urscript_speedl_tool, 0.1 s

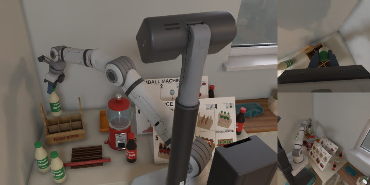R -439 678 1068, -37 92 9, 23 0 97, 28. Base. Camera 943, 1 54 84, 100 -1 0

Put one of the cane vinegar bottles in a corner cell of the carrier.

speedl(in_tool([0.011, -0.073, 0.062, 0.03, -0.01, -0.16]), a=5)
rq_move(255)
set_base([0.000, 0.000, 0.00])
